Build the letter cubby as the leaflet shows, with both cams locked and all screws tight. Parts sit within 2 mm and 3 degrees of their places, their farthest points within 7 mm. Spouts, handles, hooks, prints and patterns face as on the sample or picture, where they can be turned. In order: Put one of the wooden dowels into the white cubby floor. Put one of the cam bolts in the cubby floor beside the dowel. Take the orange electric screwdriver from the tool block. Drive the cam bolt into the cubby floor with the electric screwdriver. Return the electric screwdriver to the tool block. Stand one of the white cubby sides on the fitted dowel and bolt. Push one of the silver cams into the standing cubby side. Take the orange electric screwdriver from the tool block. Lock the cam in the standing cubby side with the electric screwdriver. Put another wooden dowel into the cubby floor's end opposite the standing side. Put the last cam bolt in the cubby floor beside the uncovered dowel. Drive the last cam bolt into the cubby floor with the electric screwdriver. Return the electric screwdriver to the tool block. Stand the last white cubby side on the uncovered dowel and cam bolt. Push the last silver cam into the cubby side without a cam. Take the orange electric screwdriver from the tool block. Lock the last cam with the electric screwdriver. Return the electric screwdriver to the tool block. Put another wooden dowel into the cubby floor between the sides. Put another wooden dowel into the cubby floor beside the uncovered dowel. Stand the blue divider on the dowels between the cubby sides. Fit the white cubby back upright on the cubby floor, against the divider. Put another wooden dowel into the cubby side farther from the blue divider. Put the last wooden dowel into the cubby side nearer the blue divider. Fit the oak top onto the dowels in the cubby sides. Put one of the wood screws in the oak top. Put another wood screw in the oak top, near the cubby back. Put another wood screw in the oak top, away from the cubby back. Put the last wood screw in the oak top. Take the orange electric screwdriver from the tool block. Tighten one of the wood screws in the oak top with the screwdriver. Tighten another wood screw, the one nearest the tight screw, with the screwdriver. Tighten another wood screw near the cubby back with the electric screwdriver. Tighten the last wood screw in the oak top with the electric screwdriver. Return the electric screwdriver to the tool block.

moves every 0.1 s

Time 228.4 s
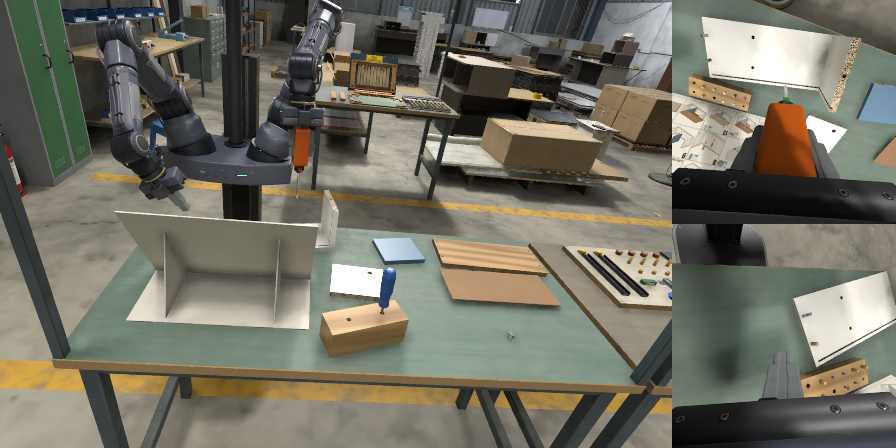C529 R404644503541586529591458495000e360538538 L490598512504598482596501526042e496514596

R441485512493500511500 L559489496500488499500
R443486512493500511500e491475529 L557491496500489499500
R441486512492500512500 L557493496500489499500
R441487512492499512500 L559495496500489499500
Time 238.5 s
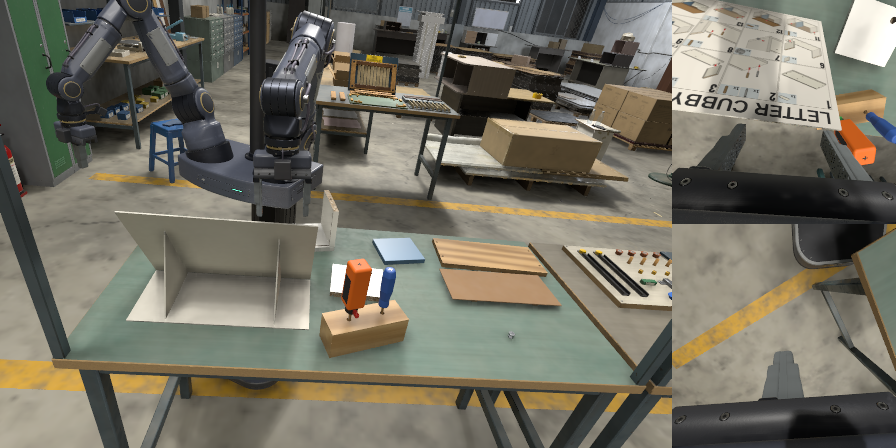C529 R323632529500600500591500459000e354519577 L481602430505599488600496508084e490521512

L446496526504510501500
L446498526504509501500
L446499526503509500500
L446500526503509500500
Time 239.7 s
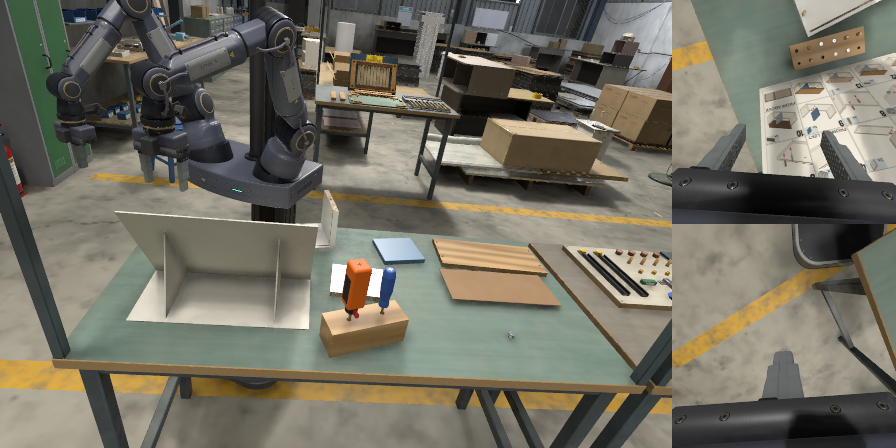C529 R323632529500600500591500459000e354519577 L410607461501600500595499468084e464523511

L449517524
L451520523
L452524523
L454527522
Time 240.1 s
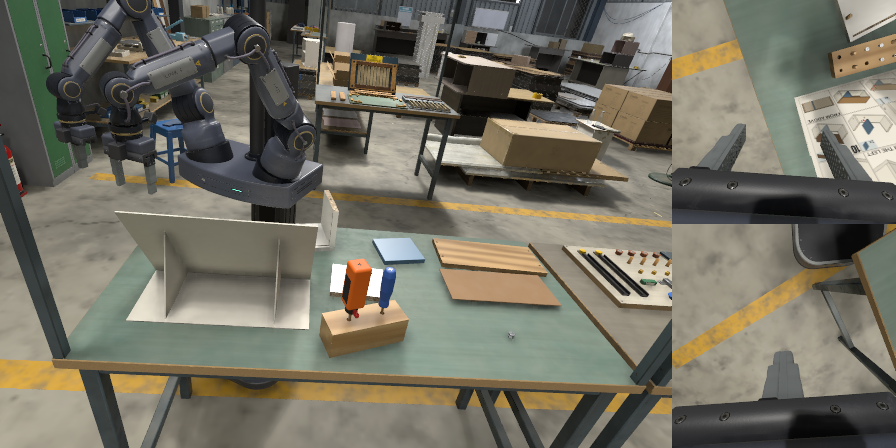C529 R323632529500600500591500459000e354518577 L387616470501600500594499467084e448529510

L455529521
L462529518
L469527515
L482517509
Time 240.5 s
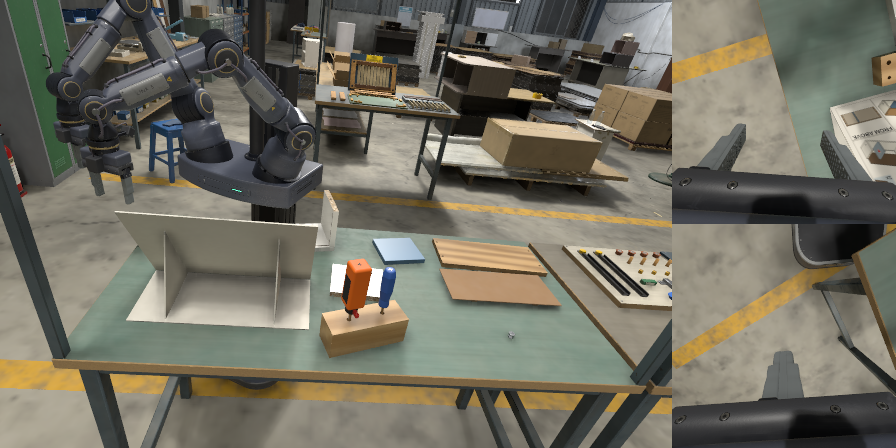C529 R323632529500600500591499459000e354518577 L370629478501600500594499467084e433539510

L494507504
hold
hold
hold
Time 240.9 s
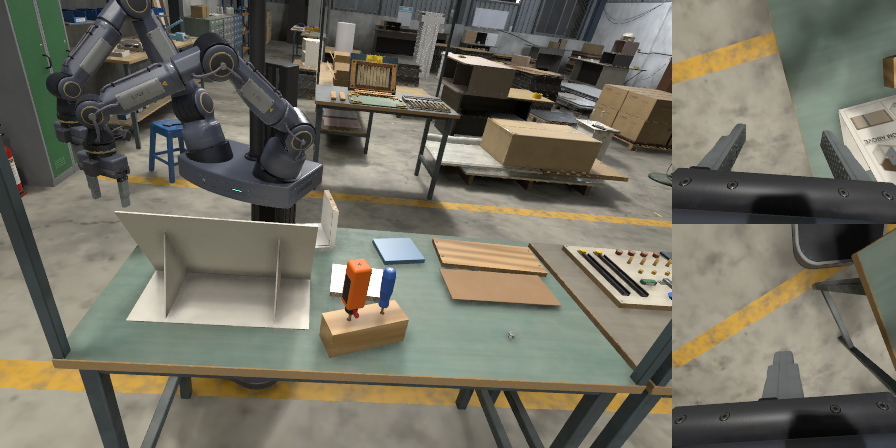C529 R323632529500600500591499459000e354518577 L368631479501600500594500467084e432540511

hold
hold
L502500500
L503500500
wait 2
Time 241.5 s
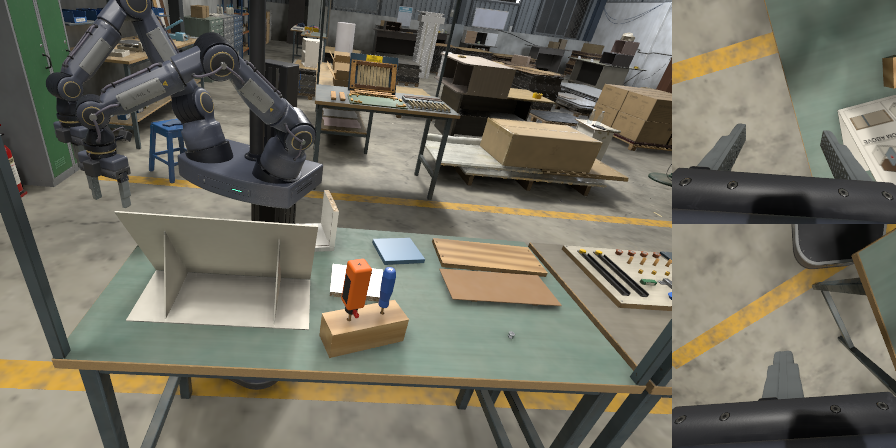C529 R323632529500600500591499459000e354518577 L368631479501600500594500467084e432540510

hold
B496498500
B485493500
B471487501
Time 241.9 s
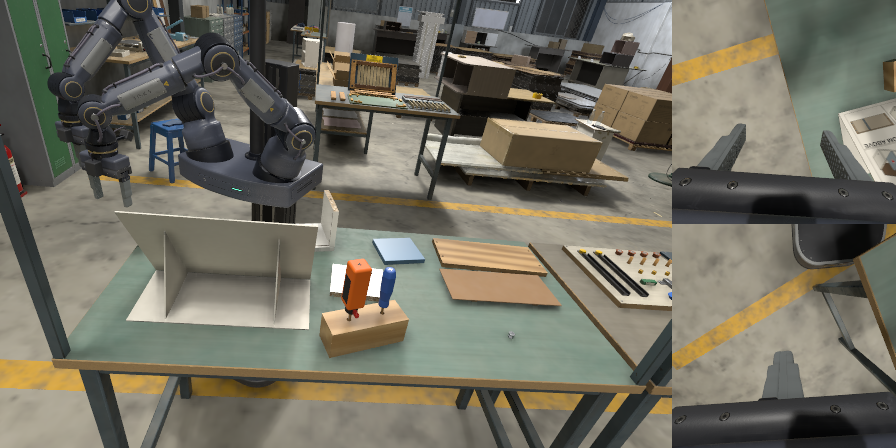C529 R323632533500600500591500459000e354518580 L368632482501600501594500467084e432540513

B460482502
B454479501
B454479501
B461482501
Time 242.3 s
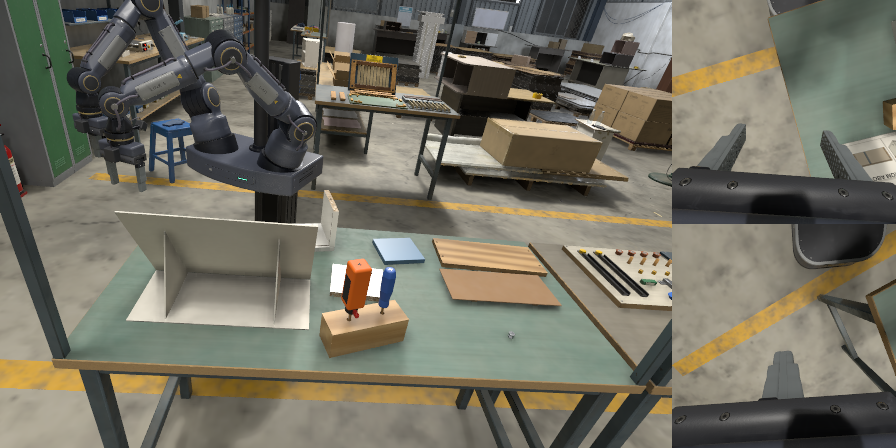C529 R323631557500600499591499459000e354518604 L369631507501600500594499467084e432540538

B475488501
B489495500
B497502500
B497509500
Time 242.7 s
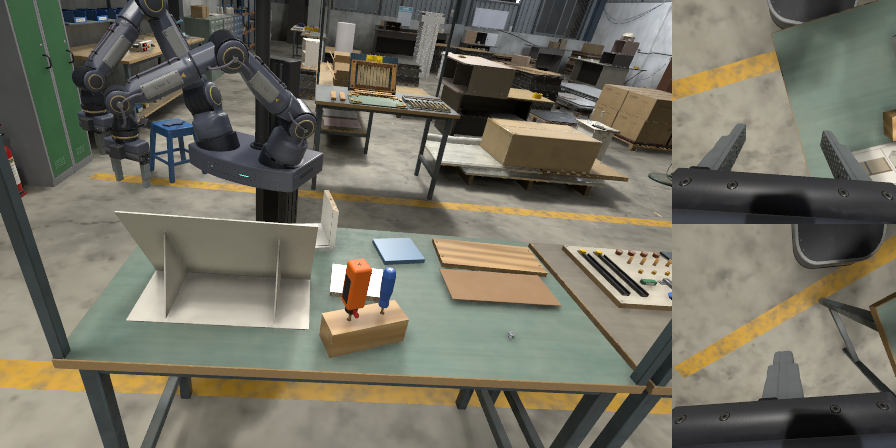C529 R323632559501600500591499459000e355519607 L369632508501600500594500467084e433540541

B494515501
B490521501
B487527501
B485533501
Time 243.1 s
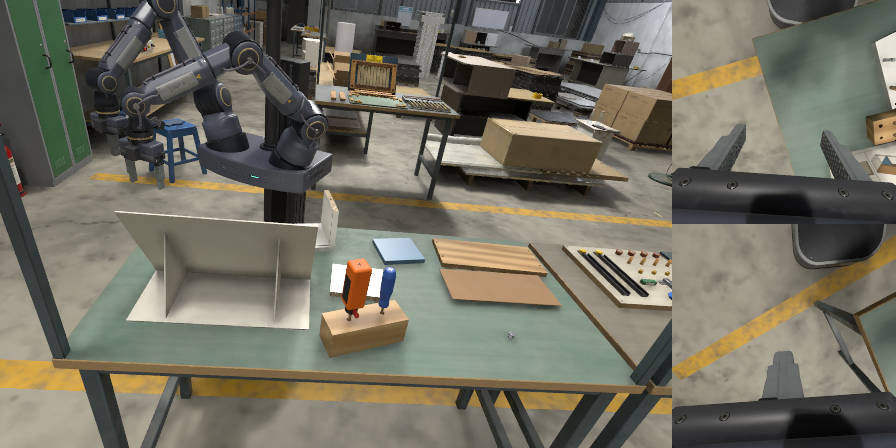C529 R335632559501600500592499460000e364518607 L381631509501600500595500467084e442540541

B483538501
B481543501
B478548501
B477551501
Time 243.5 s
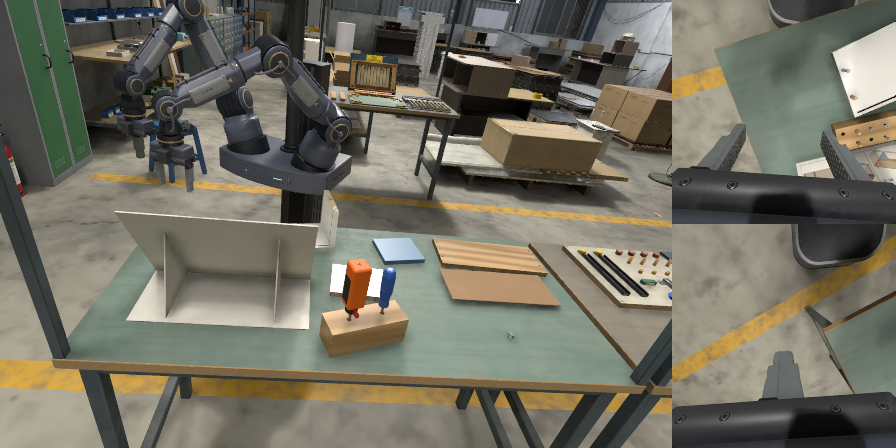C529 R356632559501600500592499460000e384518607 L402631509501600500595500468084e462540541

B474556501
B473559502
B472562502
B471563502
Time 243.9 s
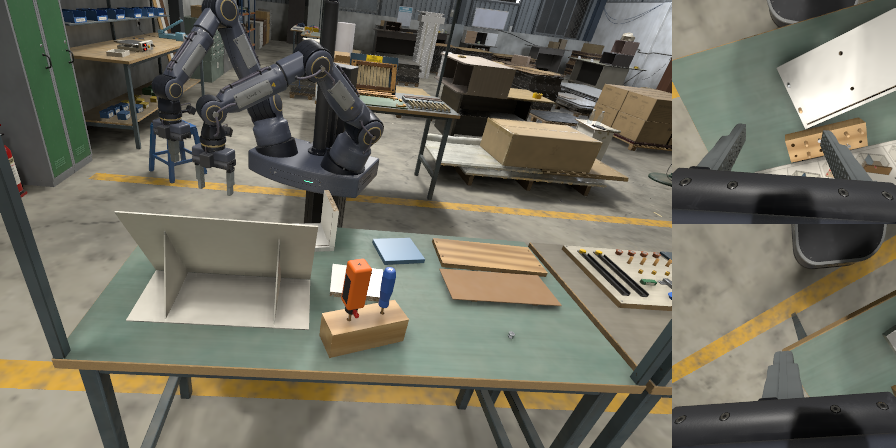C529 R385632559501600500592499460000e412518607 L431631509501600500595500468084e491540542

B471565502
B471565502
B469567501
B469566502
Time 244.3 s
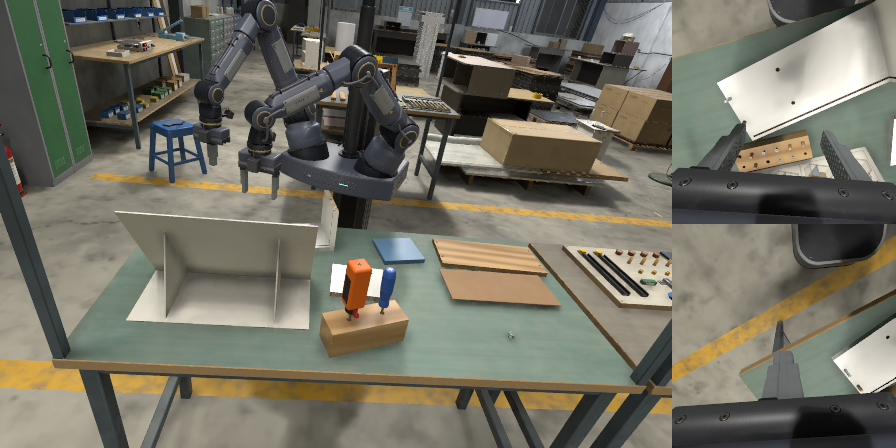C529 R417632559501600500592499461000e443519607 L463631509501600500595500469084e522540542

B470565502
B472563502
B472562501
B473560501
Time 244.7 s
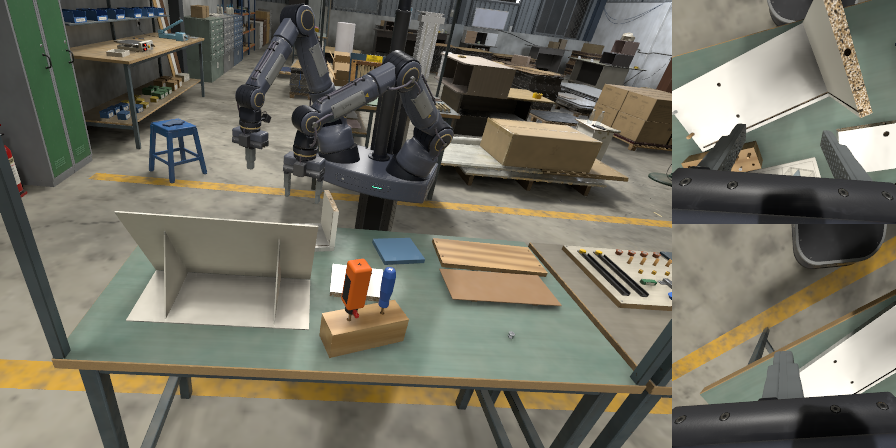C529 R447632559500600500592500461000e474519607 L494631509500600500595500469084e554540543

B475556502
B476554502
B477549501
B479544501
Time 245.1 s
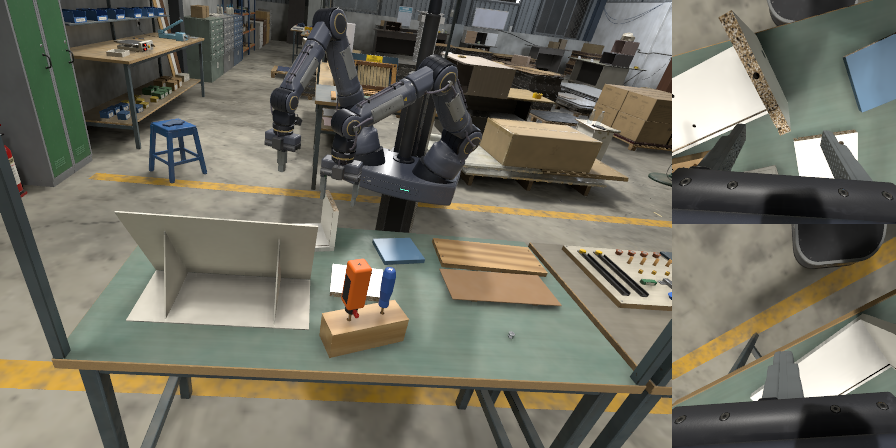C529 R472632559500600500592500462000e500519608 L520631510500600500595500470084e579540544

B481540501
B485535501
B487529501
B489524501
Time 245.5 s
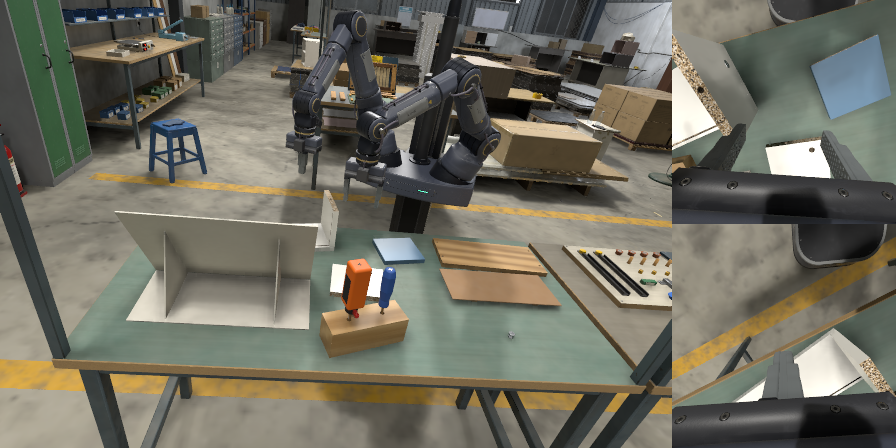C529 R490632559500600500593500462000e520519608 L537631510500600500595500470084e599540544

B492517501
B495511500
hold
B505503500
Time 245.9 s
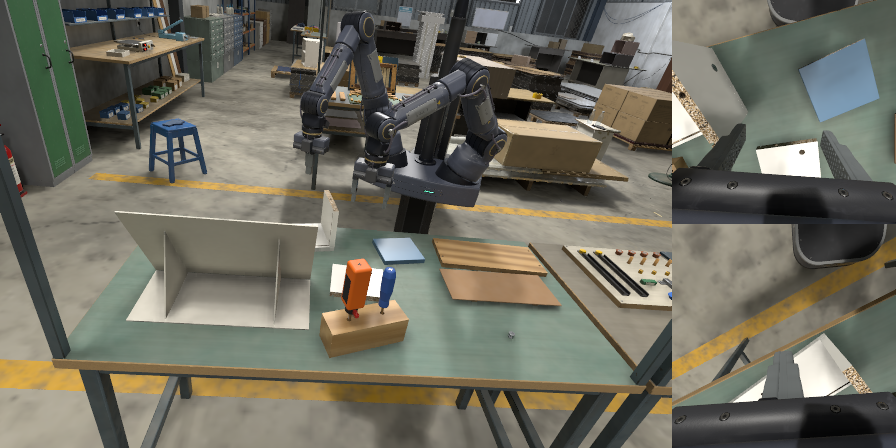C529 R493632560500600500593500462000e523519608 L540631510500600500595500470084e603540544

B517507500
B530514499
B541519499
B550523500
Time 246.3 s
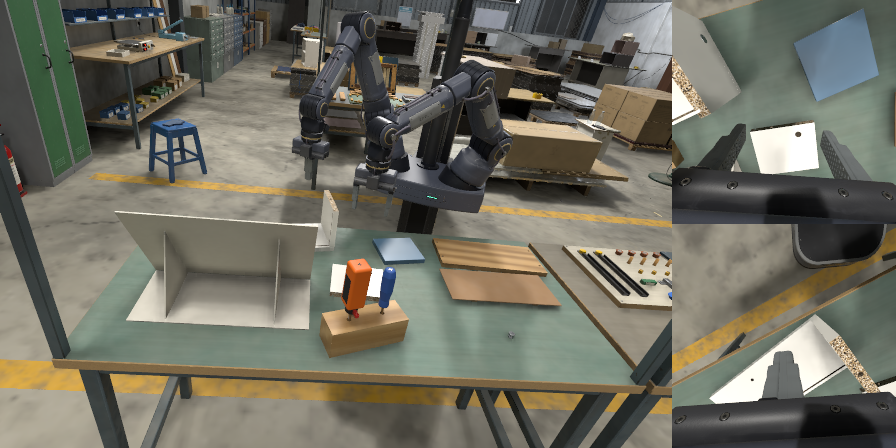C529 R493632544500600499592499462000e523519595 L541631495500600500595500470084e603540532

B552524500
B551523499
B548521499
B541518500
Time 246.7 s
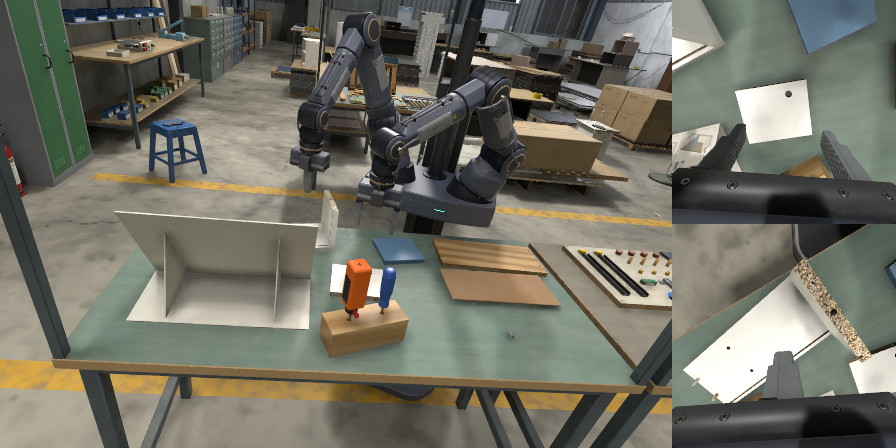C529 R494632520500600500592499462000e524518571 L541631471500600500595500470084e604540507

B529513500
B516507500
hold
hold
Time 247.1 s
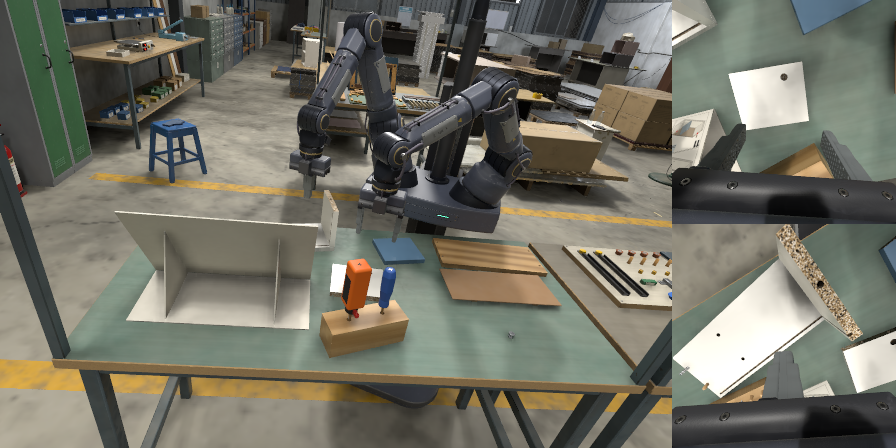C529 R494632514500600500592500462000e524518563 L541631465500600500595500470084e604539499

hold
hold
hold
hold
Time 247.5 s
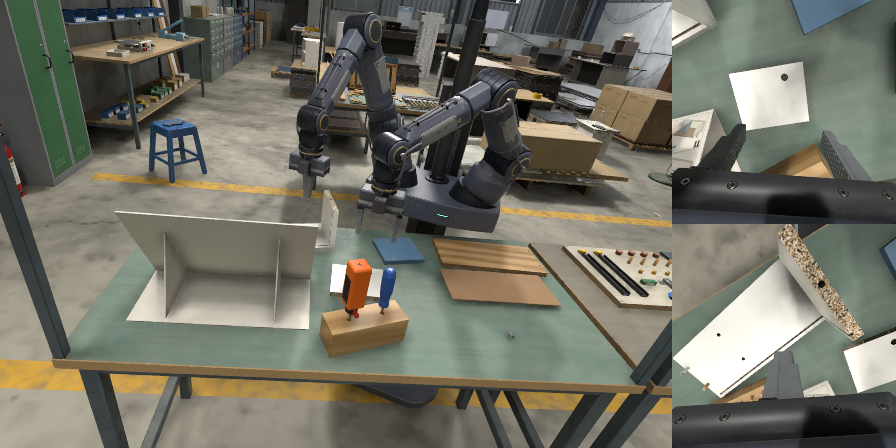C529 R494632514500600500592499462000e524519562 L541631464501600500595500470084e604540498

hold
L497513502
L493528503500501500500
L492541503
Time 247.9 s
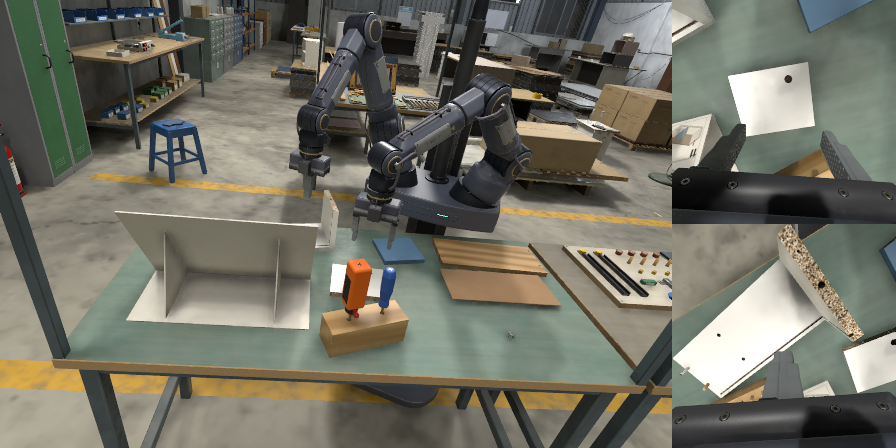C529 R494632514500600500592499462000e524519562 L539640465501600500595499469084e601543498

L492545503499501501500
L493541503499501501500
L493531504500501501500
L496517502
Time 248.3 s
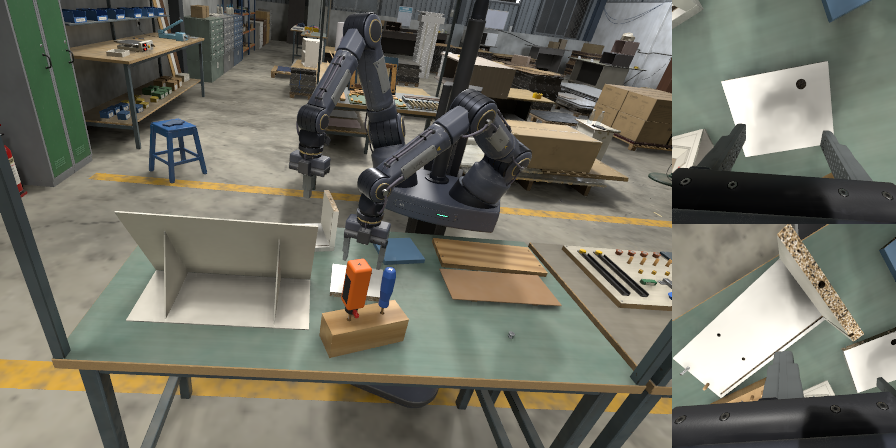C529 R494632514500600500592499462000e524518562 L535656466500600500595500467084e594553496

hold
hold
hold
L501509502
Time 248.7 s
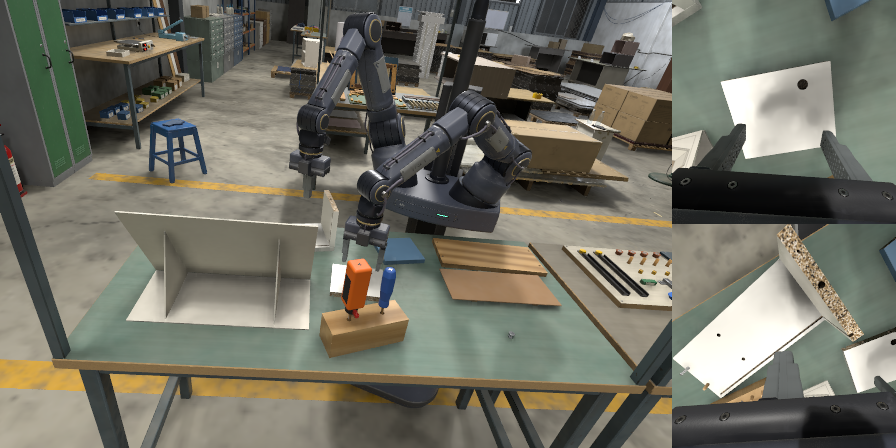C529 R494632514500600500592499462000e524518562 L535657466500600500595500468084e594554495

L501520502
L501525502
L501524502
L501518502
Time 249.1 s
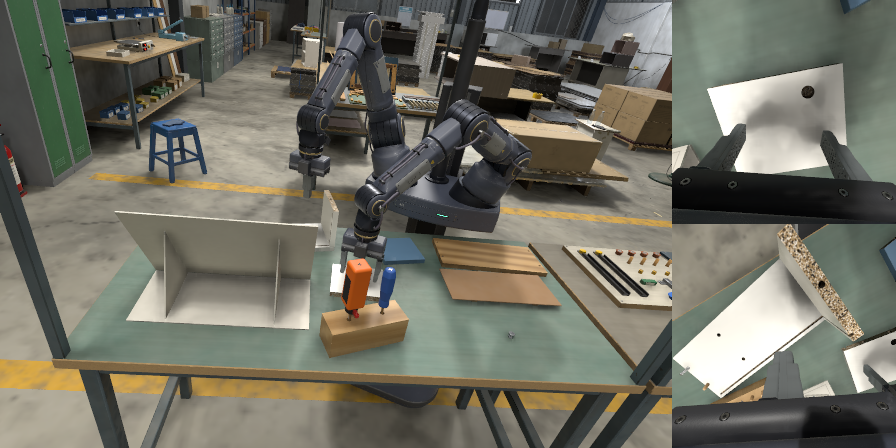C529 R494632514500600500592499462000e524518562 L535667467500600500595500468084e591560494

L501512501
L501509500
L501508500
L501506501
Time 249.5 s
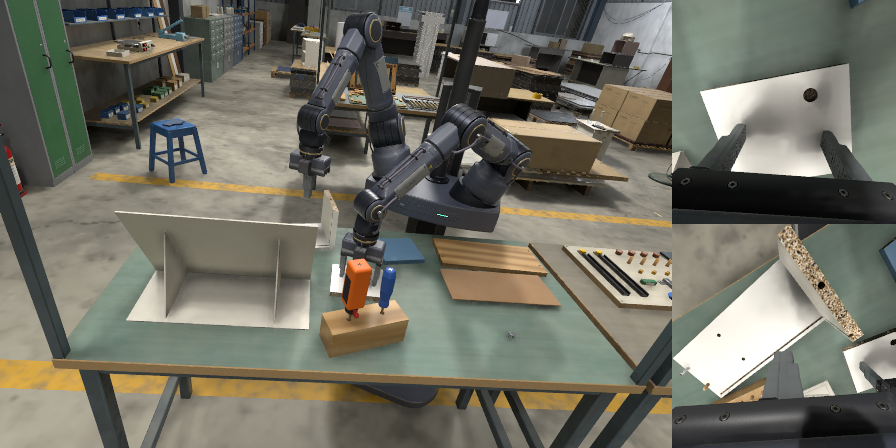C529 R494632514500600500592499462000e524518562 L535670467500600500595500468084e590562494

L503506500
L511506496
L520506490
L527506488
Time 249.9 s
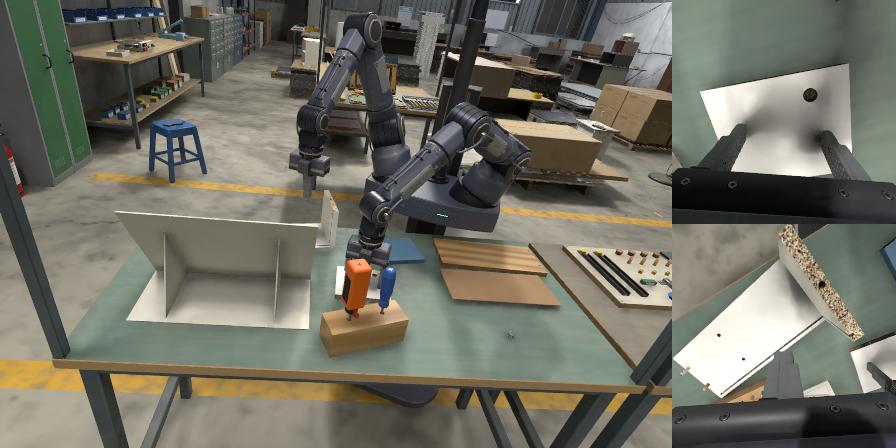C529 R494632514500600500592499462000e524519562 L540670464500600500595500468084e592561492

L528506489
L528506489
L528506488
L528506487
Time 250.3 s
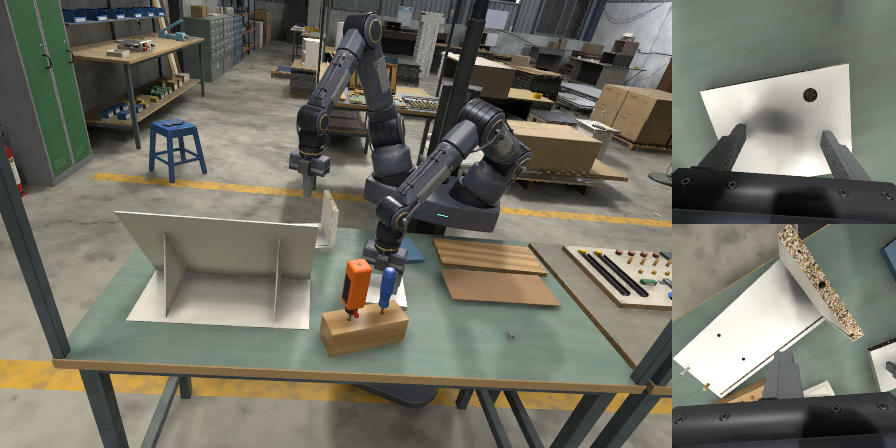C529 R494632514501600500592499462000e524519562 L550670459500600500595500468083e598557489

L526506488
L517506493
R501499500
hold
hold
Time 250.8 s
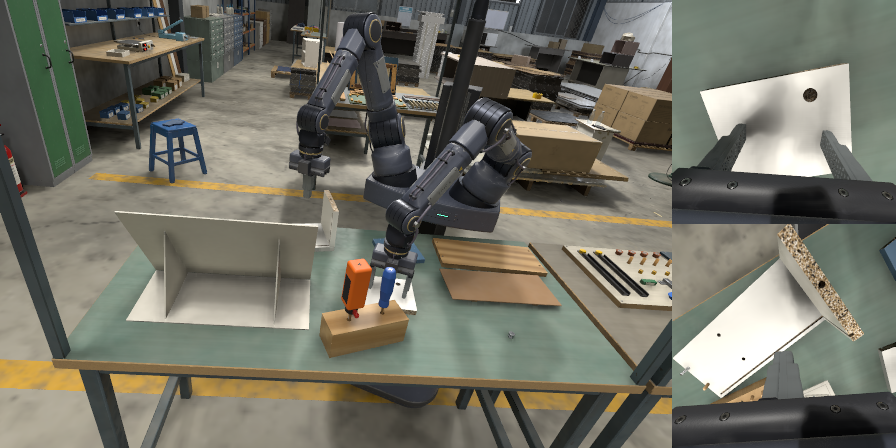C529 R494632514500600500592499462000e524519562 L554670457500600500595500468083e601556487

R509501486500494500500 L505499501
R517504470500487499500 L505491501
R523509458500481499500 L502477500
R525514454499479499500 L503467500501501500460
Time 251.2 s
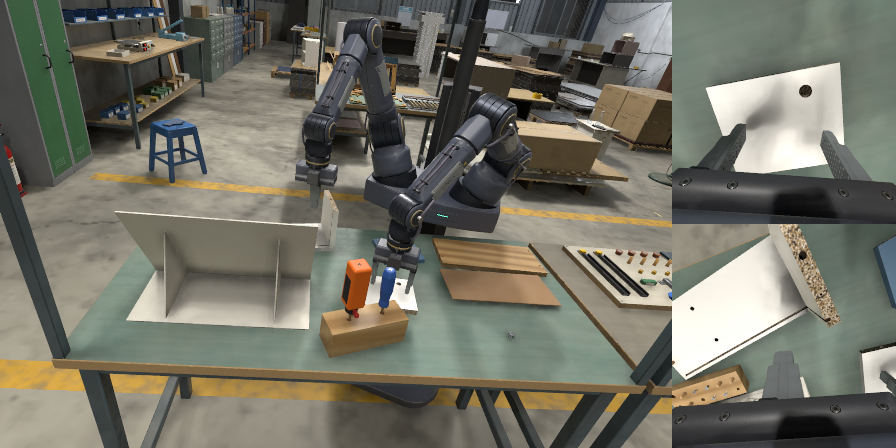C529 R501635500502600500598498482000e524521554 L556664457500600500595500467084e603553487

R527519451499477499500 L513467494504504503460
R526522452499477499500 L526475485509507506460
R527523450499477499500 L539487477513509508500
R526523452499478499500 L544499474514510508460
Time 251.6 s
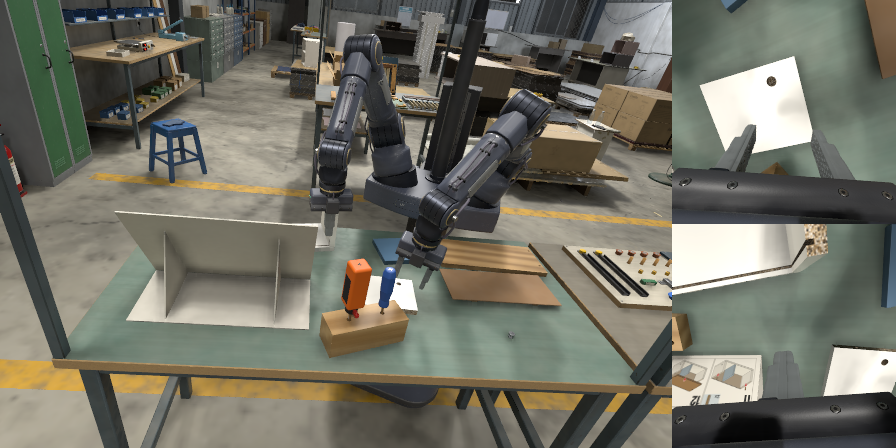C529 R513645479504600500599496517000e524531537 L568655449492599515590514458054e619548480

R525523453498480499500 L540503476512509508460
R525522453498484499500 L531503482510507507460
R525519452499491499500 L517502491505504504460
R525517452 L506501498502501501460
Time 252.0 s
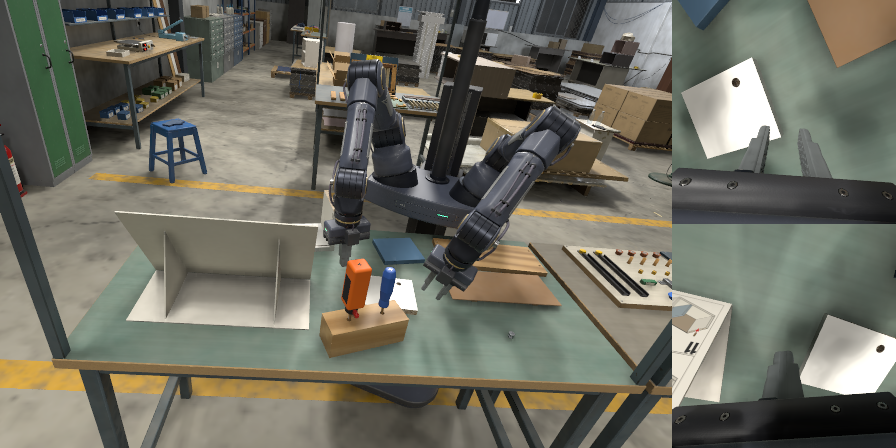C529 R524654458505600500593495536000e527544521 L579657443485595527584527453024e633554471

R522511458 L500499501500500500469
R517505467499500500500
R509501482
R503500495
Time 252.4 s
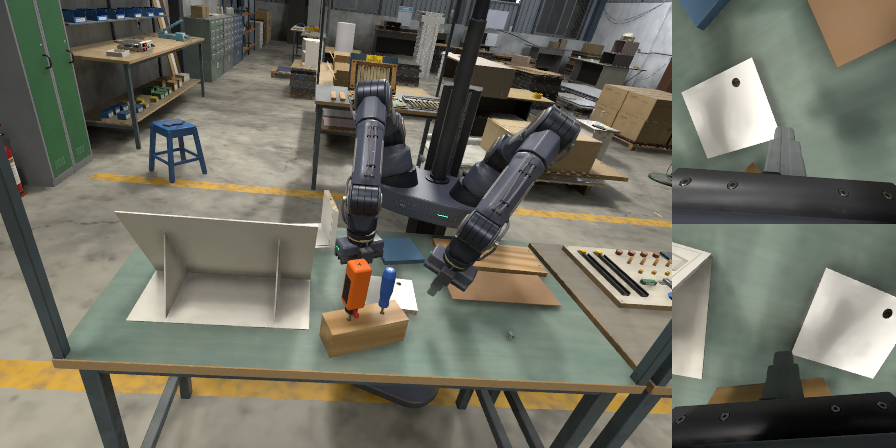C529 R531657446505600500593495536000e532554512 L579657443485595527584527453000e633554471

hold
hold
hold
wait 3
L499500502
